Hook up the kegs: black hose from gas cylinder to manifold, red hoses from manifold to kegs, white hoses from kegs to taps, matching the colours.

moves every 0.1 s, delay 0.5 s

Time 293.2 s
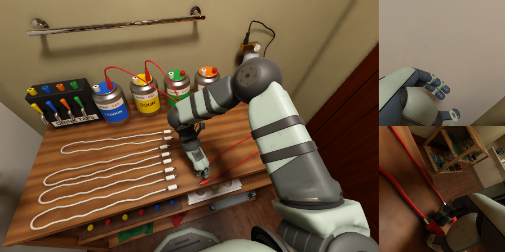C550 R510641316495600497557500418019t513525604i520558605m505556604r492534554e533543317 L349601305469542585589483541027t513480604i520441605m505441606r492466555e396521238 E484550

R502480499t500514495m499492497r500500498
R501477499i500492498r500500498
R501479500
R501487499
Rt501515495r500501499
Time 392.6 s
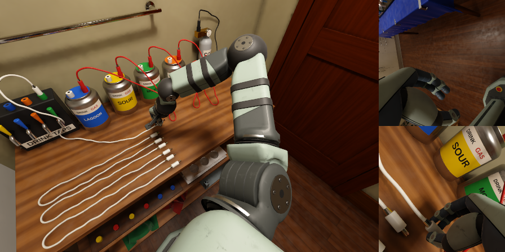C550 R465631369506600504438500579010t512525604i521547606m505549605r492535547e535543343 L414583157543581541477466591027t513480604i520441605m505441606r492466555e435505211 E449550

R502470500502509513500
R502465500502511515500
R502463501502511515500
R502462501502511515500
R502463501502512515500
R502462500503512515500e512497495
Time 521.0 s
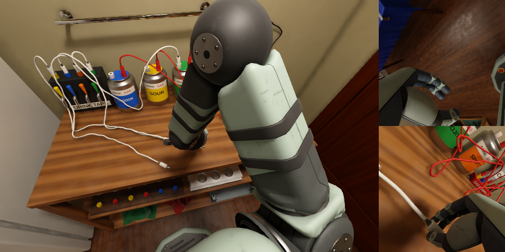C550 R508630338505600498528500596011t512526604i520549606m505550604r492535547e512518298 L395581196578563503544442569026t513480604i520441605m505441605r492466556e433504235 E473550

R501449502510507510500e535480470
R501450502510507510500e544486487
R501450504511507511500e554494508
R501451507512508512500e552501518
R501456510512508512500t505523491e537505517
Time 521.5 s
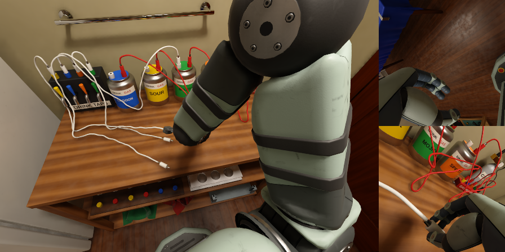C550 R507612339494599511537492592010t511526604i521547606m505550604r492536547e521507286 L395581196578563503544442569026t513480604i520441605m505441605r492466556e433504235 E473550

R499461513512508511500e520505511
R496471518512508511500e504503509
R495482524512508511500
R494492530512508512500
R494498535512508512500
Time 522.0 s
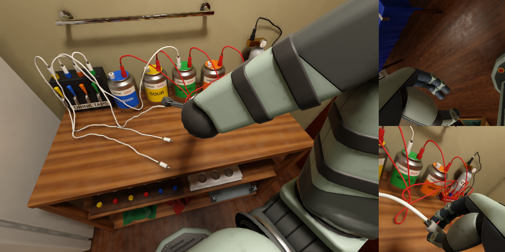C550 R507585342478592532551483584010t511526604i521547606m505550604r492536547e545501281 L395581196578563503544442569026t513480604i520441605m505441605r492466556e433504236 E473550

R494501536512508512500
R494502536512508511500
R494501535512508511500
R494501534512508511500e470514516
R494501532511507511500e468513511
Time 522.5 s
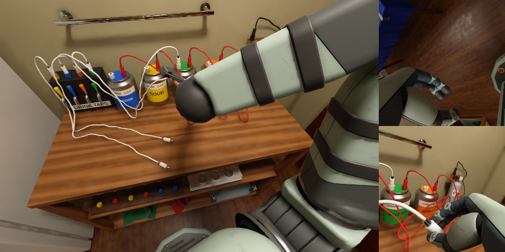C550 R505572354467577554567479571010t512526604i521547606m505550604r492536547e547503287 L395581196578563503544442569026t513480604i520441605m505441605r492466556e433504236 E473550

R494501527510506510500e470512508
R496500521507505508500t506524491e478511508
R498501515505504505500
R500500508503502503500
hold
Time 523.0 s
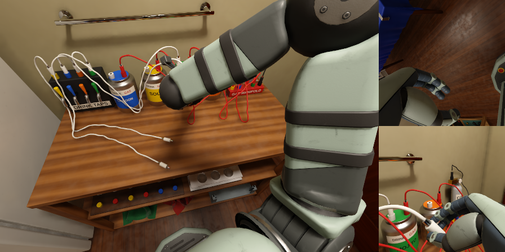C550 R501572374463556574581481556010t512526604i521547606m505550604r492536547e534509297 L395581196578563503544442569026t513480604i520441605m505441605r492466556e433504235 E473550

hold
hold
hold
hold
B500501500
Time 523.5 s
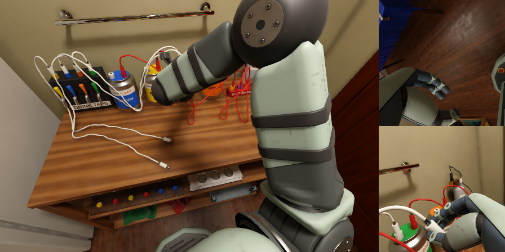C550 R499572384463543582587484547010t512526604i521548606m505550604r492536547e524513300 L395581196578563503544442569026t513480604i520441605m505441605r492466556e433504235 E473550

B502508501
B506520503
R498499499 B510534506
B513545508
B515553509
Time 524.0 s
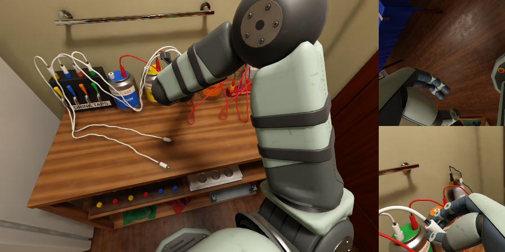C550 R499572384463542583587485547010t512526604i521548606m505550604r492536547e524513300 L395581196578563503544442569026t513480604i520441605m505441605r492466556e433504235 E473550

B517559510
B518562510
B518562510
B516559510
B515555510
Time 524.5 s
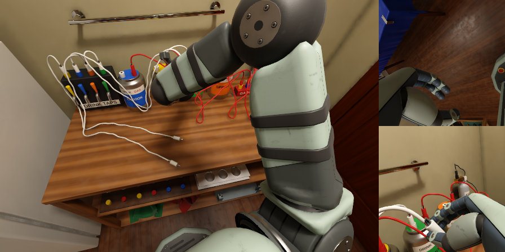C550 R498572384463543582587485547010t512526604i521548606m505550604r492536547e522514300 L394581196578563503544442569026t513480604i520441605m505441605r492466556e431504235 E472550

B513545508
B510535506
B506523504
B503510502
hold
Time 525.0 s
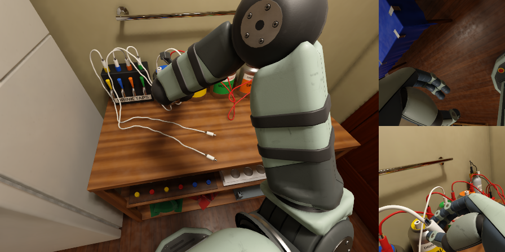C550 R499572384463543582587485547010t512526604i521548606m505550604r492536547e524513300 L395581196578563503544442569026t513480604i520441605m505441605r492466556e433504235 E473550

hold
hold
hold
hold
hold
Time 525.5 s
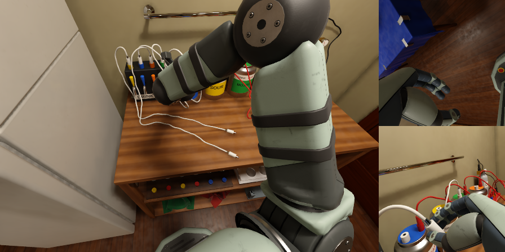C550 R500572385463543583587484547010t513526604i521548606m505550604r492536547e526513301 L396582196578563503544442569026t513480604i520441605m505441605r492466556e435504236 E473550

hold
hold
R500499503502501502500
R498499507505503504500
R498500512507505507500e481512505
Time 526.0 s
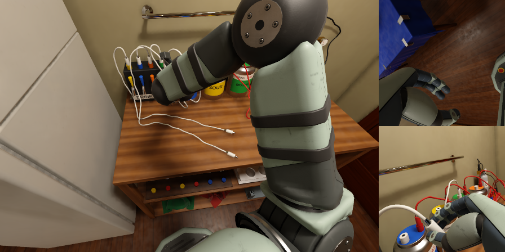C550 R499572384463543583587484547010t513526604i521548606m505550604r492536547e524514300 L395581196578563503544442569026t513480604i520441605m505441605r492466556e433504235 E473550

R499501515508506509500e476514504
R499501517510507510500e476518506
R499501518511507510500e475521508
R499503519510507510500e474524508
R498505519510507510500
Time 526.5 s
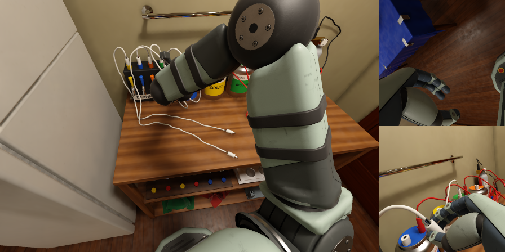C550 R498572386463539584588485545010t513526604i521548606m505550604r492536547e522515301 L395581196578563503544442569026t513480604i520441605m505441605r492466556e433504235 E473550

R498514518508506508500
R499522516506504506500
R500522511503502503500
R501517507
R502510503
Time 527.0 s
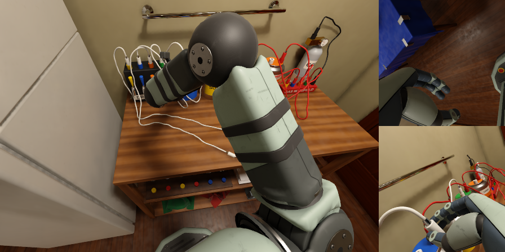C550 R497572395469518593594494533010t513526604i521548606m505550604r492536547e510524304 L395581196578563503544442569026t513480604i520441605m505441605r492466556e433504235 E473550

hold
hold
R501499499
hold
hold
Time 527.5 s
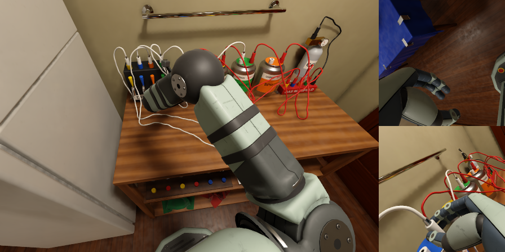C550 R496581403474507596597500526010t513526604i521548606m505550604r492536547e504537311 L395581196578563503544442569026t513480604i520441605m505441605r492466556e433504235 E473550

R498499507500500502500
R495499516499501504500
R492501524497501505500
R490501527497500506500
R492501525498500505500
R495501520
R497501514
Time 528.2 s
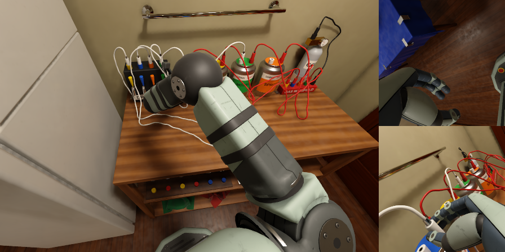C550 R496582404474507596597501526010t513526604i521548606m505550604r492536547e504539312 L395581196578563503544442569026t513480604i520441605m505441605r492466556e433504235 E473550

R498500509t505524490i496487495
hold
hold
hold
hold
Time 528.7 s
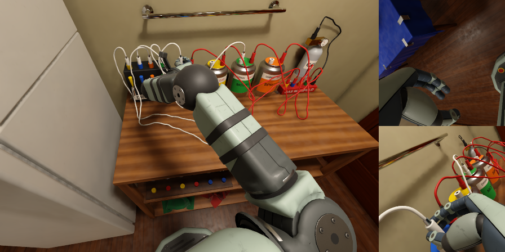C550 R492583417474509596596509525010t513526604i521548606m505550604r492536547e503547316 L395581196578563503544442569026t513480604i520441605m505441605r492466556e433504235 E473550

hold
R501500500
R501500500500500499500
R501501500500499496500
R501502500500499495500
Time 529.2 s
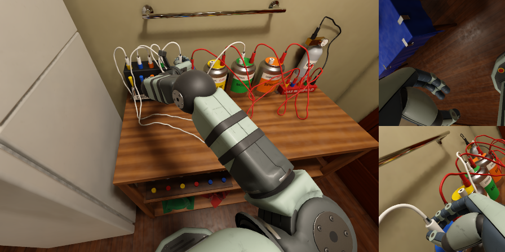C550 R491583419474509596596509525010t513527604i519549606m505550604r492536547e503549317 L395581196578563503544442569026t513480604i520441605m505441605r492466556e433504235 E473550

R501503500
R502503499
R502504499t503523490
hold
R501503499
